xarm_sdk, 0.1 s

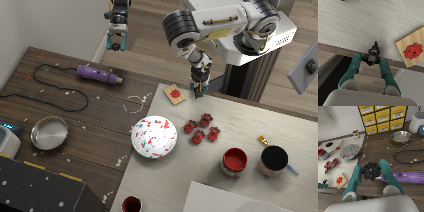R 460 -141 200, 53 76 -37, 82 -57 0, 40. L 209 100 33, 0 -1 -100, 71 -71 0, 41. Camera 635 724 1256, -17 -45 -88, -89 45 -6
right.set_servo_cartesian([459.5, -141.0, 200.2, 179.9, -68.4, 55.0])
right.set_gripper_position(471)
left.set_servo_cartesian([208.9, 99.6, 32.7, 179.9, 0.3, 45.1])
left.set_gripper_position(489)

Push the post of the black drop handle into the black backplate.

right.set_servo_cartesian([459.6, -140.9, 200.2, 179.8, -68.3, 55.1])
right.set_gripper_position(357)
left.set_servo_cartesian([231.8, 94.4, 58.7, 178.0, 1.9, 48.9])
left.set_gripper_position(400)
